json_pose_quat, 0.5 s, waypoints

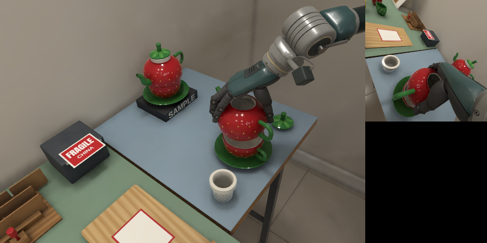R 466 -36 120, 0 1 -100, 71 70 0, 96, tips 14 -11 123, 22 110 122, 4 112 122, -12 109 121, -29 103 103. Base. Camera 135 337 556, 63 -40 -66, -60 -80 -9
{"arm": {"position": [0.466, -0.036, 0.120], "rotation": [0.002, -0.388, -0.922, -0.002], "gripper": 0.096, "thumb": [0.014, -0.011, 0.123], "index": [0.022, 0.110, 0.122], "middle": [0.004, 0.112, 0.122], "ring": [-0.012, 0.109, 0.121], "little": [-0.029, 0.103, 0.103]}, "base": [0.000, 0.000, 0.000]}

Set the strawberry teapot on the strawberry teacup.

{"arm": {"position": [0.462, -0.040, 0.105], "rotation": [0.000, -0.385, -0.923, -0.001], "gripper": 0.092, "thumb": [0.011, 0.021, 0.125], "index": [0.020, 0.087, 0.127], "middle": [0.005, 0.100, 0.124], "ring": [-0.011, 0.096, 0.124], "little": [-0.028, 0.104, 0.102]}}
